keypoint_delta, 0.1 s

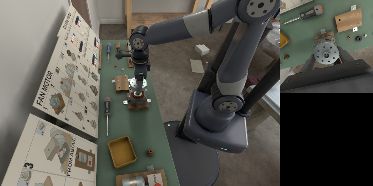R 18 507 518, 0 100 0, -14 0 99, 77. Base. Camera 652, 4 75 67, 100 -5 0

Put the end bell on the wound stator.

R500509500498500510501500491 B500500500
